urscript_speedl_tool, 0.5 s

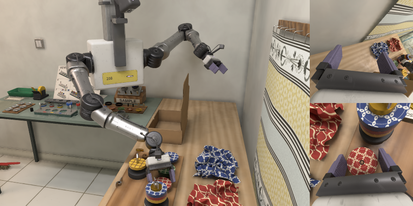R 21 657 859, 19 73 -66, -96 0 -28, 83. L 372 324 1428, 54 55 -64, -66 -20 -73, 94. Base. Camera 706, 0 34 94, 100 1 0

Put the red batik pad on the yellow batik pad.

speedl(in_tool([0.031, 0.001, -0.039, 0.00, 0.00, 0.00]), a=5) # right
rq_move(62) # right
speedl(in_tool([0.000, 0.000, 0.000, 0.00, 0.00, 0.00]), a=5) # left
rq_move(0) # left
set_base([0.000, 0.000, 0.000])
